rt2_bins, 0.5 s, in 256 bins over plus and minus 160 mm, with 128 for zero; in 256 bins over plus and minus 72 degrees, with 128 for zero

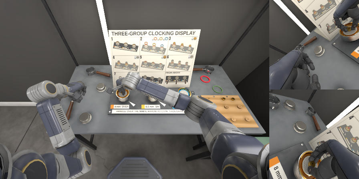R 533 80 68, -1 0 -100, 88 48 -1, 11, tips 15 32 124, 24 56 125, 6 59 125, -10 43 56, -22 42 51. L 456 293 121, 1 0 -100, -98 19 -1, 4, tips 18 -33 106, 18 -61 108, 7 -43 74, -10 -40 66, -21 -39 60. Base. Head 0 53. Camera 108 1 659, 60 0 -80, 0 -100 0

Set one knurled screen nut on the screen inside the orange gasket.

0 130 128 128 128 128 28 255 128 131 127 128 127 128 128 126 127 128 128 128 128 128 128 128 128 128 128 128 128 243 128 128 128 128 128 128 128 128 128 128 128 128 128 128 128 128 128 128 128 128
